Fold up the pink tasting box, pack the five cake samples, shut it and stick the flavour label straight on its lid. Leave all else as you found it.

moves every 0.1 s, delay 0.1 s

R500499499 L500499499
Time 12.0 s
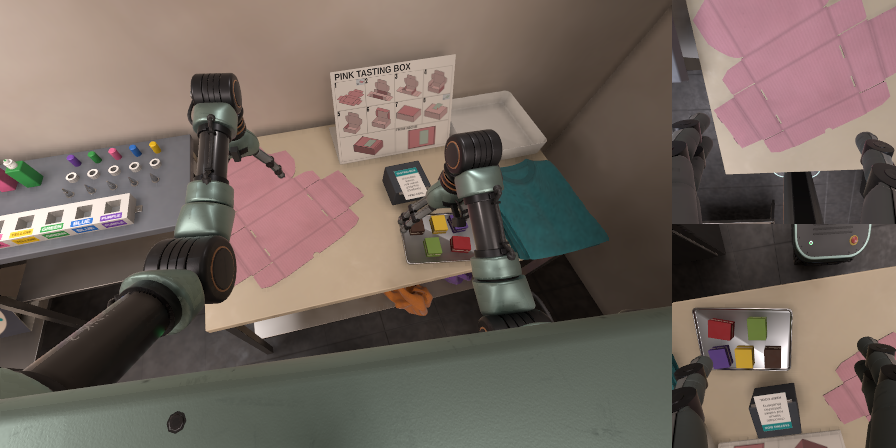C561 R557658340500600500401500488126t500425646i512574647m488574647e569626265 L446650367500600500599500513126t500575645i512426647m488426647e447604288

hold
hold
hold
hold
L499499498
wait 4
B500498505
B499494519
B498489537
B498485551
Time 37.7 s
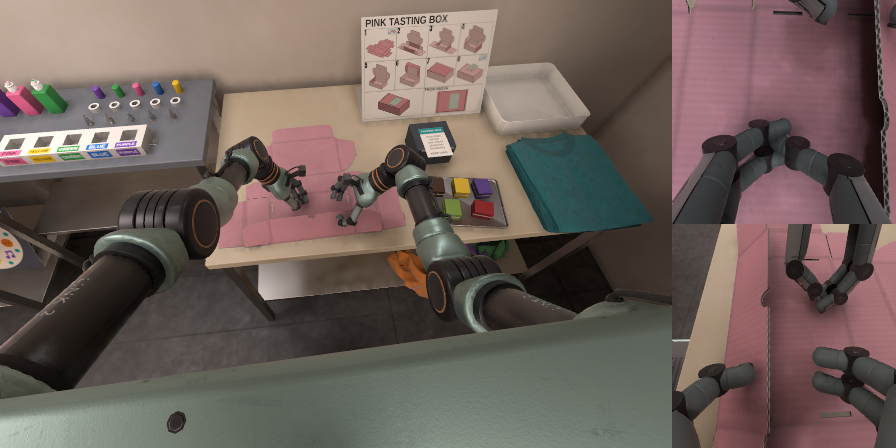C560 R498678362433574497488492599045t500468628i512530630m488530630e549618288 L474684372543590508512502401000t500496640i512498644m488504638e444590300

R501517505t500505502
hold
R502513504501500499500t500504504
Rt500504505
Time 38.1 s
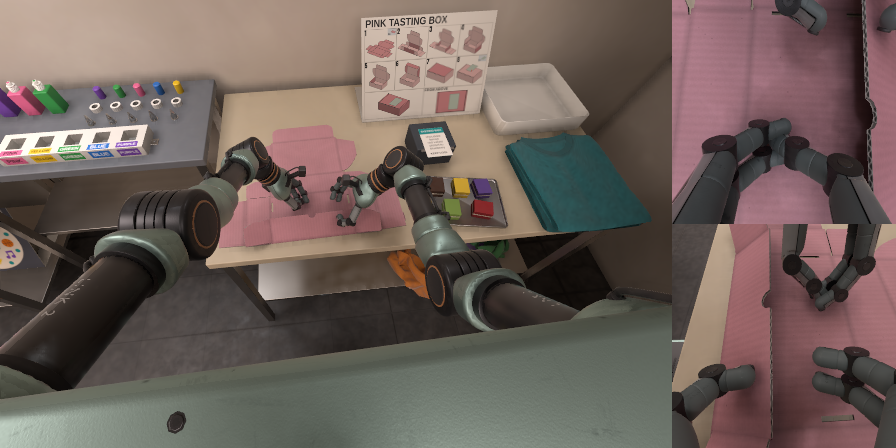C560 R498680363433574497488493599044t500469626i512530630m488530630e548617290 L474684372543590508512503401000t500496640i512498644m488503638e444590301

hold
Rt500504506
Rt500504506
Rt500504506
Rt500504506
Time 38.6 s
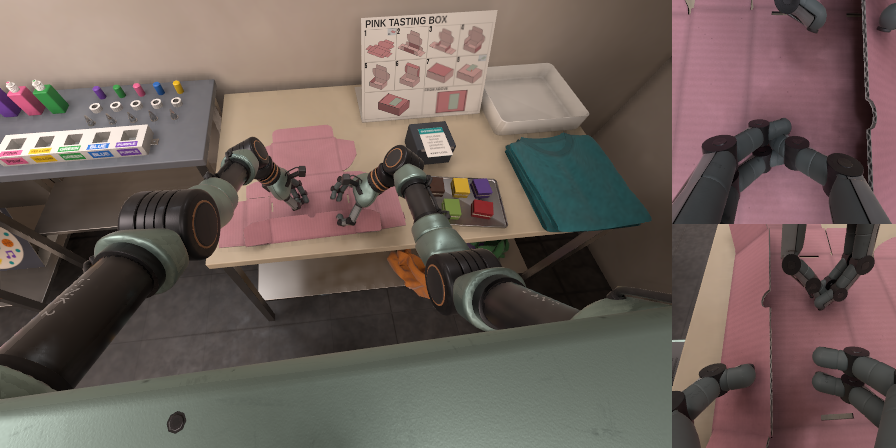C560 R498679364433574497488493599045t500469627i512530630m488530630e548617291 L474684372543590508512503401000t500496640i512498644m488503638e444590301

Rt500504506
Rt500504506
hold
Rt500503506
hold
Rt500503506
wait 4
Rt500503505
hold
Rt500502505
hold
hold
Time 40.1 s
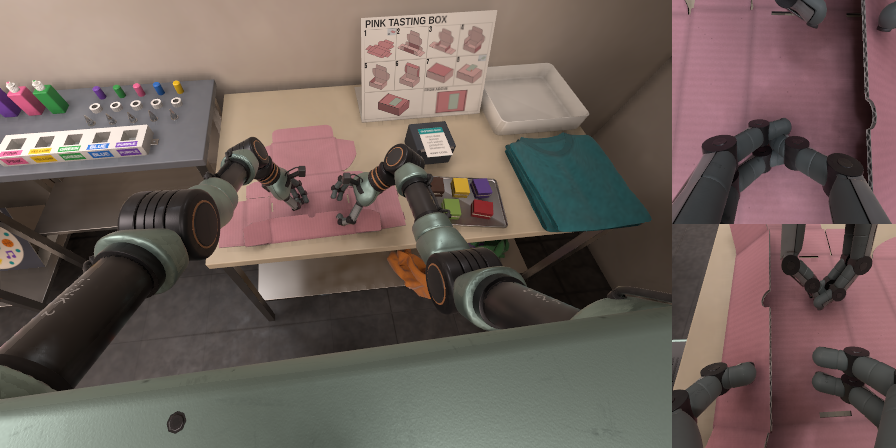C560 R499679364433574496488494599045t500469630i512530630m488530630e548617291 L474684373543590508512503401000t500496640i512498644m488503638e443590301

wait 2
R499515502
R499511501
R500504496
R500495488503500499500
R500489479505499499500
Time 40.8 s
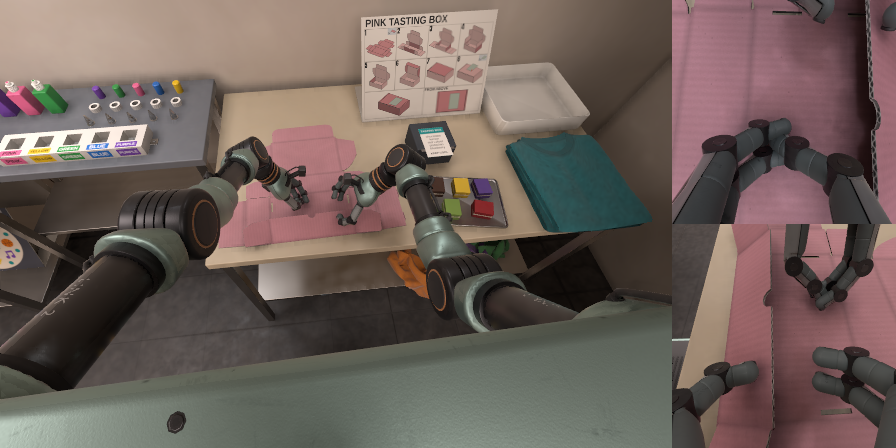C560 R499678362434575497488493599042t500471632i512530630m488530630e549618288 L474684372543590507512502401000t500496640i512498644m488504637e444590300

R500488470507498499500t500499500
R503490467507497497500t500499499
R507489471503499492500t500498497
R512485476499501488500t500498496
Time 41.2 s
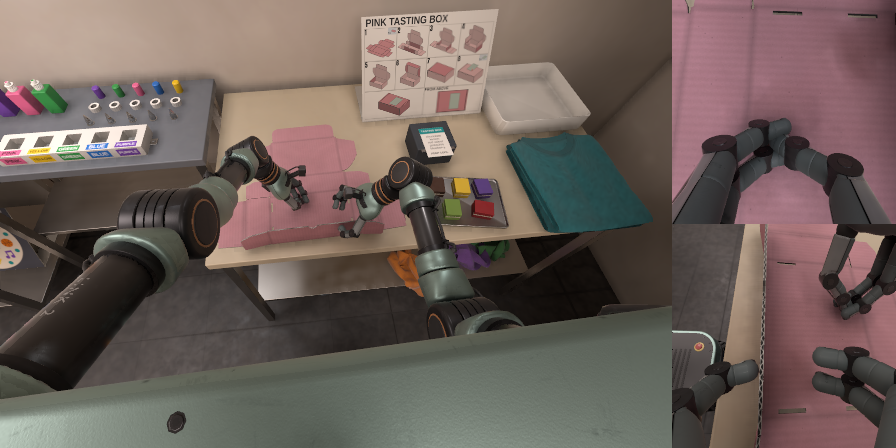C560 R501673349437578502485485598043t500470634i512530630m488530630e548625272 L474684372543590507512502401000t500496640i512498644m488504637e444590300

R518484477496503487500
R525488474495504489500
R532495469496503494500
R535501467
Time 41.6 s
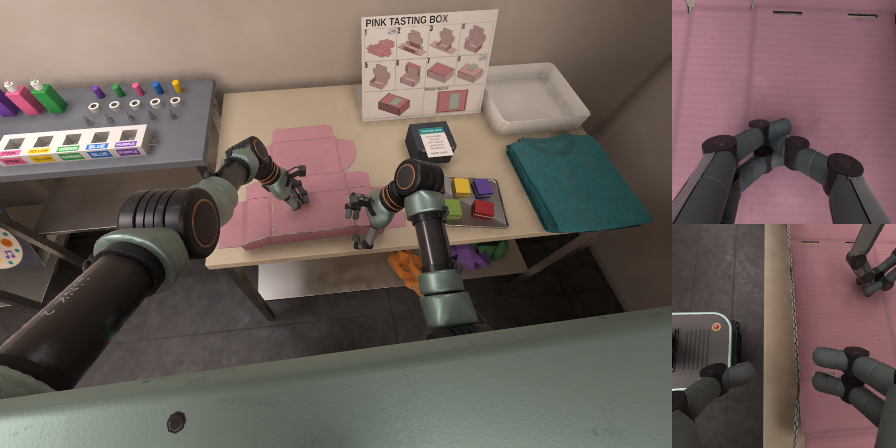C560 R510667339450587501488492599045t500468630i512530630m488530630e548628262 L475684372543590507512502401000t500496640i512498644m488504637e444590300

R537504465499500501500
R530503470
R515502484499499501500
R503501496
